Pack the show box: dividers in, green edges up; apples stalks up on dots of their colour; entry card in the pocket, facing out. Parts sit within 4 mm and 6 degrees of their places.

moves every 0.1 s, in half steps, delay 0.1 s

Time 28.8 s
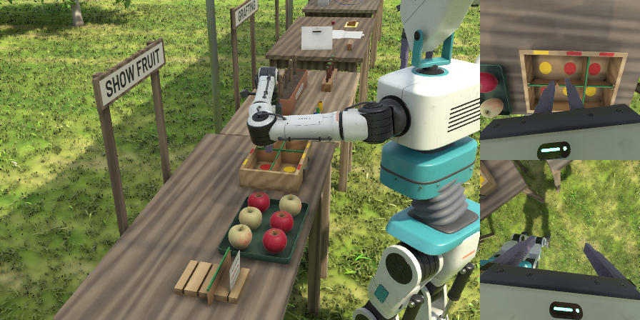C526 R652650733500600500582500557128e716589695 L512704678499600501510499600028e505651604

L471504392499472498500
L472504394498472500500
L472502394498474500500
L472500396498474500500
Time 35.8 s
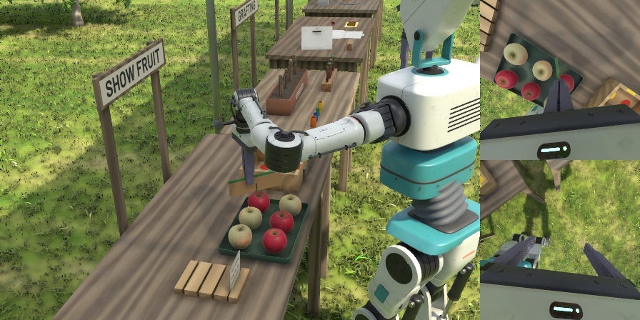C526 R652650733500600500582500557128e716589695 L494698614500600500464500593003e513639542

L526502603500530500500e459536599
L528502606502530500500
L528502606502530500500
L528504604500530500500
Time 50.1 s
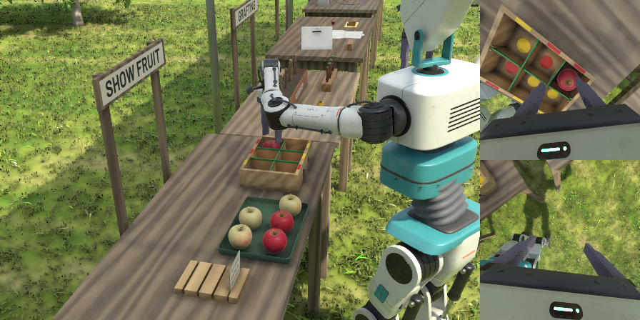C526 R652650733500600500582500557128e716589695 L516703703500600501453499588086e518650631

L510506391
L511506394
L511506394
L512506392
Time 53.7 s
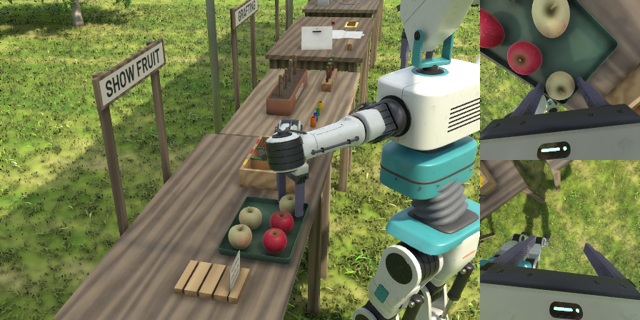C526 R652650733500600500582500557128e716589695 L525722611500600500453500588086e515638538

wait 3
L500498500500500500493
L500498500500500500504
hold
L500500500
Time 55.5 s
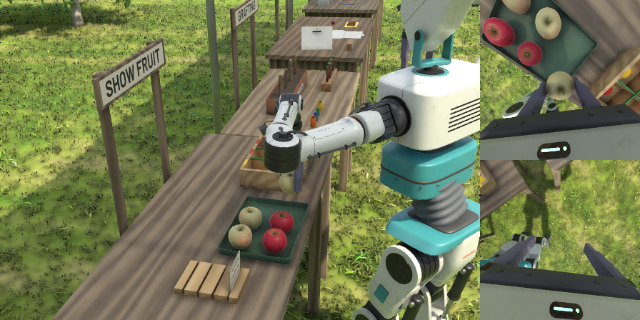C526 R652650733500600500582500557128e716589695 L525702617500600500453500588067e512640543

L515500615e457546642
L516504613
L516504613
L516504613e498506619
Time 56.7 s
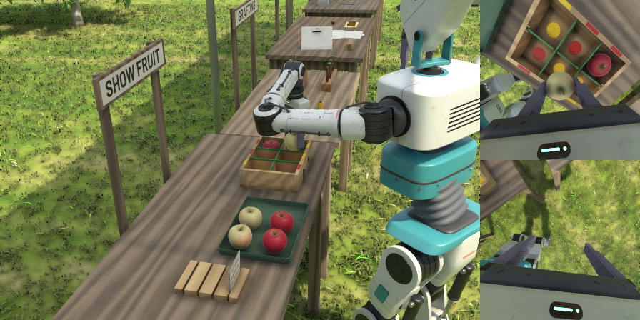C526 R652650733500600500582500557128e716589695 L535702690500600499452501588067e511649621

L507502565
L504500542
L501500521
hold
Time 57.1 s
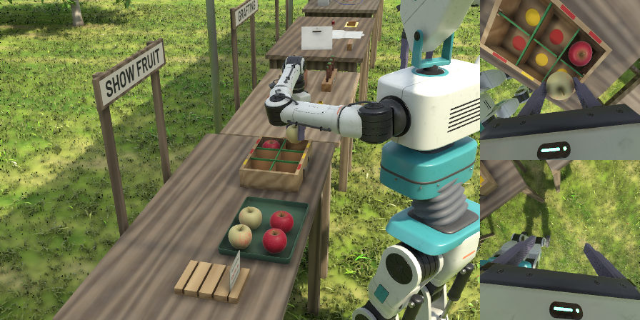C526 R652650733500600500582500557128e716589695 L538703705500600499453501588067e520647633

hold
hold
hold
L500508500
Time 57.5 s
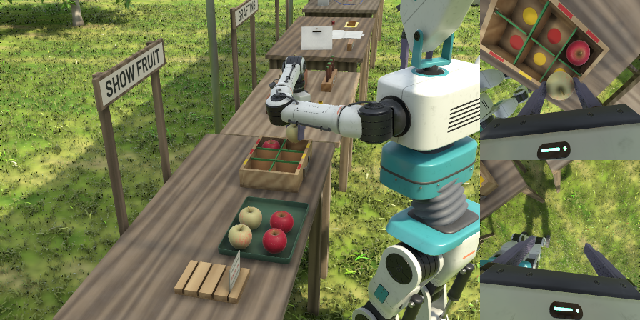C526 R652650733500600500582500557128e716589695 L537703706500600500453500588067e520647634

L500518500
L500530500
L500540500
L498546500
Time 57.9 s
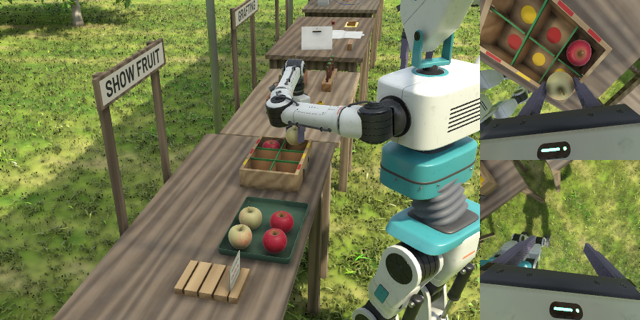C526 R652650733500600500582500557128e716589695 L537707706500600500453500588067e520649633

L498546500
L498540500
L499534498
L498526500
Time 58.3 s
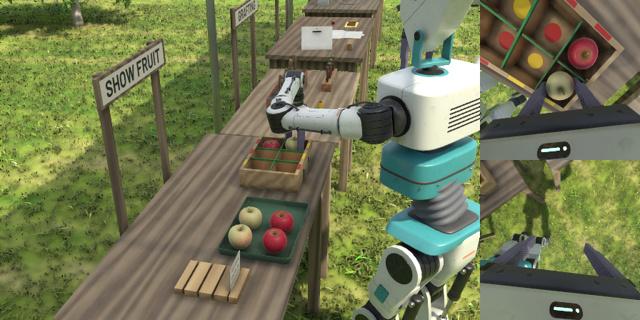C526 R652650733500600500582500557128e716589695 L537717706500600500453500588067e520654633

L500518500
L502510500
hold
hold
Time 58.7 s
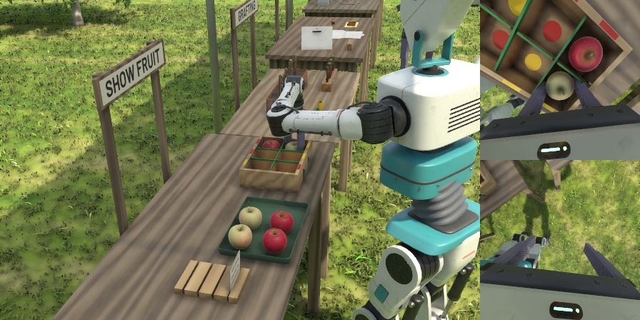C526 R652650733500600500582500557128e716589695 L537721706500600500453500588067e521656632

hold
L500502500500500500510
L500502500500500500504
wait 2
L500502500
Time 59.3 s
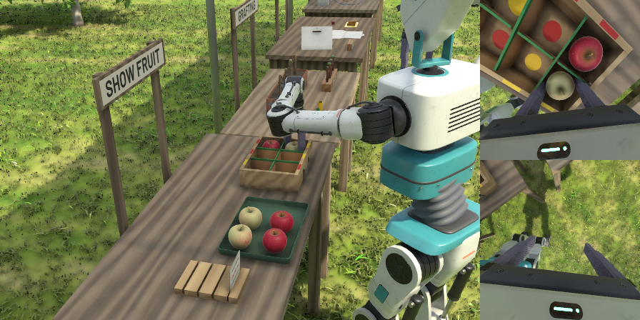C526 R652650733500600500582500557128e716589695 L537721706500600500453500588077e521657632

hold
hold
hold
hold
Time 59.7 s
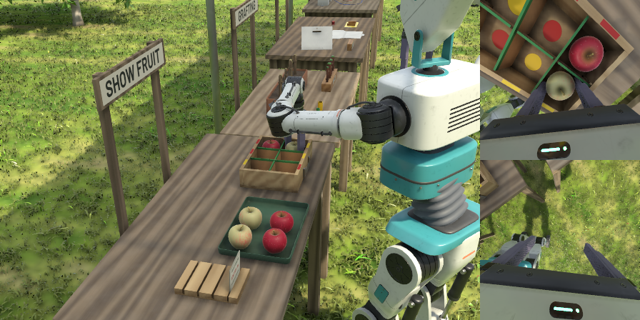C526 R652650733500600500582500557128e716589695 L537721706500600500453500588071e521657632

hold
L500486500
L500468500e496478501
L500444500
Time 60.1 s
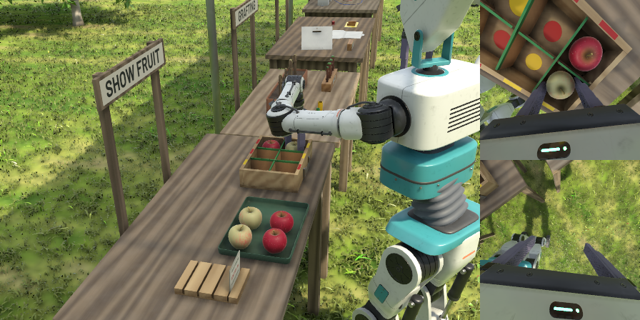C526 R652650733500600500582500557128e716589695 L537719706500600500453500588071e521656632

L498430493500500500515
L492434463
L486450431
L483474407
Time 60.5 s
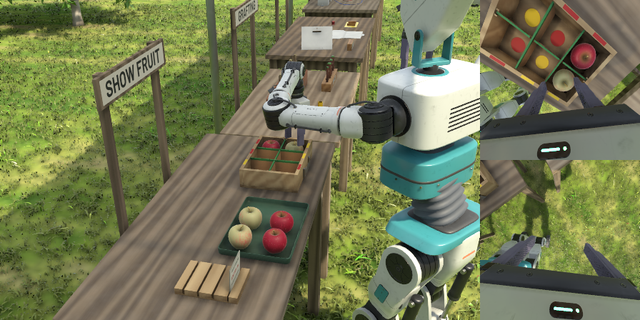C526 R652650733500600500582500557128e716589695 L536705700500600500453499588075e517650630

L482496395
L481506390
L479506390e462500400
L481506390
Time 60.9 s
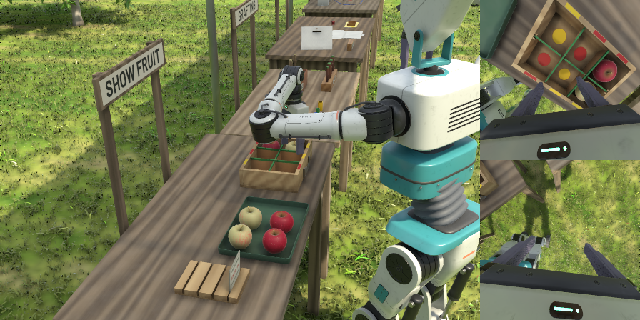C526 R652650733500600500582500557128e716589695 L532704678500600501453499588086e507651611

L482506389
L482506389
L481506390
L481506390
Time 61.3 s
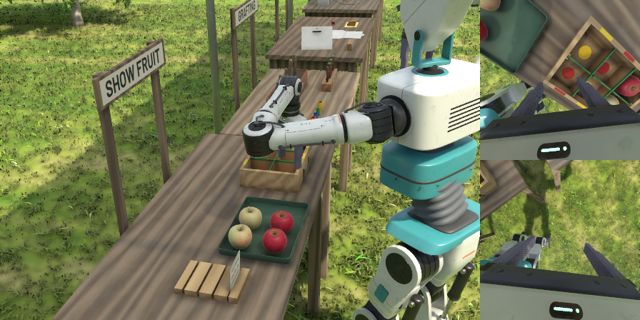C526 R652650733500600500582500557128e716589695 L528705654500600501453499588086e502650587

L481506390
L481504390
L481504390
L481504390
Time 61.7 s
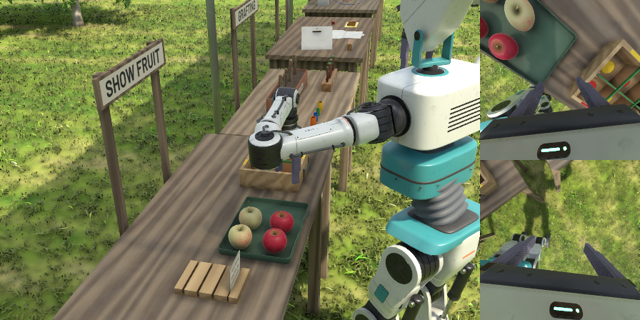C526 R652650733500600500582500557128e716589695 L523706630500600501453499588086e505646560

L481504392
L481504392
L481504392e591456399
L483504401e590466417
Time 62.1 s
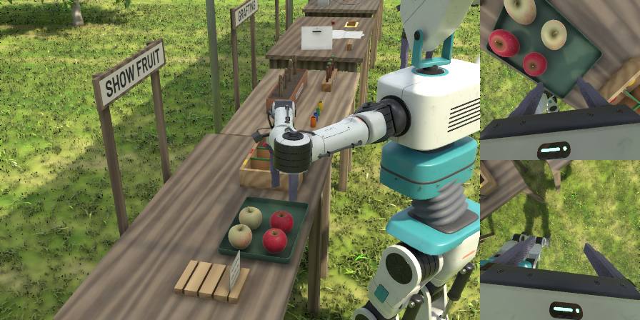C526 R652650733500600500582500557128e716589695 L519707606500600501453500588086e519636533

L483502416
L488502439
L493502461
L496500481
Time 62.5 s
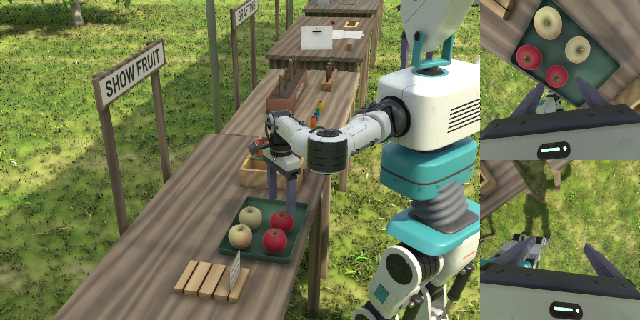C526 R652650733500600500582500557128e716589695 L516707590500600501453499588086e537629519

hold
hold
hold
L498508500
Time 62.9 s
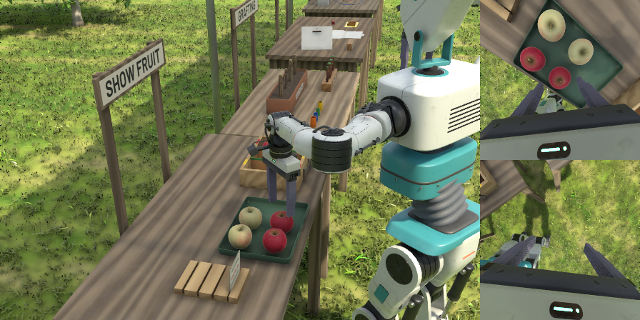C526 R652650733500600500582500557128e716589695 L516707588500600500453500588086e539628517

L498518500
L500530498
L500540500
L500548500
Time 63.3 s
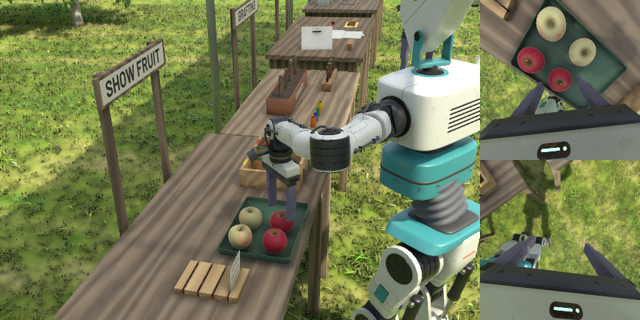C526 R652650733500600500582500557128e716589695 L516712588500600500453500588086e538628518

L500548500
L500538500
L500524500
L500512498
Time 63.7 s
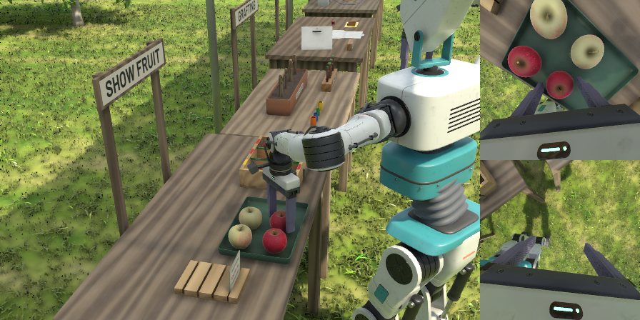C526 R652650733500600500582500557128e716589695 L516721588500600500453500588086e535628520

hold
L500500500
L500500500500500500476
hold
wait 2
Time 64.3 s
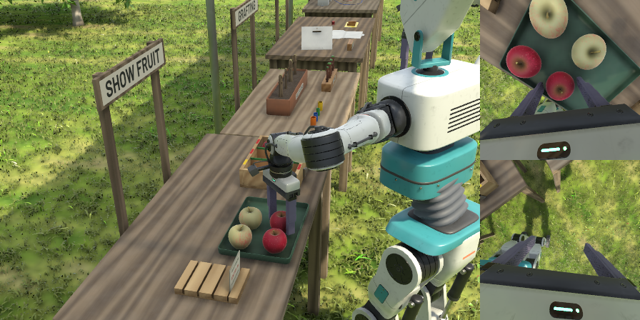C526 R652650733500600500582500557128e716589695 L516722588500600500453500588086e535628520

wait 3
L500500500500500500492
hold
hold
L500486500
L500468502e510504492
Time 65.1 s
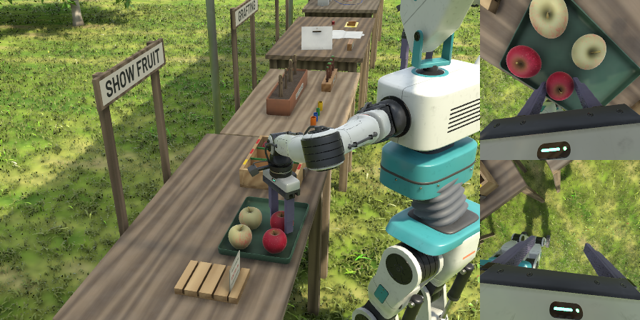C526 R652650733500600500582500557128e716589695 L516722588500600500453500588068e535628520

L500444502e518506486
L499426504
L498420524
L496426549
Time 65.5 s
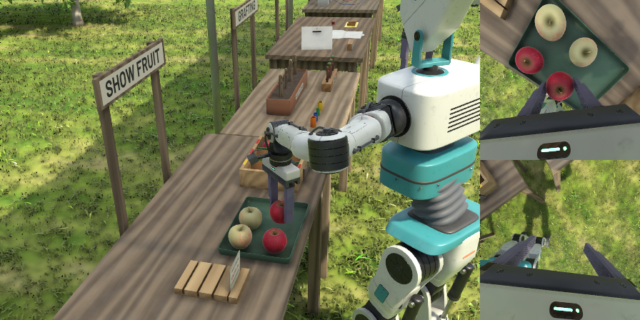C526 R652650733500600500582500557128e716589695 L516711588500600500453500588068e538628518

L494454577
L492484599500498500500
L494500610
L493502612500498500500
